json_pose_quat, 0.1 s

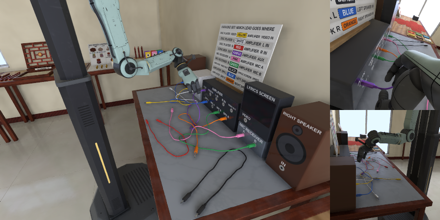R 510 -109 903, 32 -12 -94, -39 -92 -1, 12, tips 22 35 129, 24 78 131, 8 52 90, -13 48 80. Base. Camera -145 -803 1310, 45 75 -49, 84 -54 -6
{"arm": {"position": [0.510, -0.109, 0.903], "rotation": [0.029, 0.965, -0.196, 0.172], "gripper": 0.012, "thumb": [0.022, 0.035, 0.129], "index": [0.024, 0.078, 0.131], "middle": [0.008, 0.052, 0.090], "ring": [-0.013, 0.048, 0.080]}, "base": [0.000, 0.000, 0.000]}

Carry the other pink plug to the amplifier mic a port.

{"arm": {"position": [0.471, -0.126, 0.910], "rotation": [-0.001, 0.976, -0.142, 0.167], "ring": [-0.013, 0.049, 0.079]}}
